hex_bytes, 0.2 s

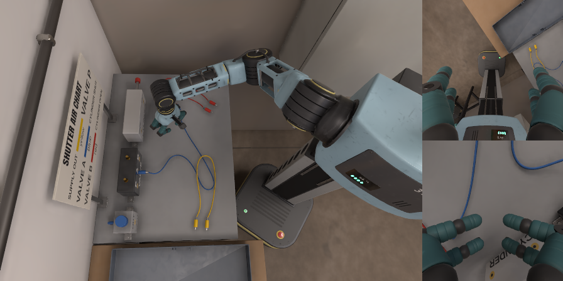R -99 914 408, 2 100 -3, -70 -1 -72, 24, tips 19 -20 109, 19 20 109, -19 20 109, -19 -20 109. L 250 482 -128, 0 100 0, -83 0 56, 112, tips 19 66 131, 19 -66 131, -19 -66 131, -19 66 131. Base. Camera 1847, 6 93 36, 100 -6 0

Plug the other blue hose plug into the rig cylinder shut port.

6D061E83B7E07FAA2DC8C800800800800800800800800800800800800800800800800800800000800800800800800800800800800800800800800800800
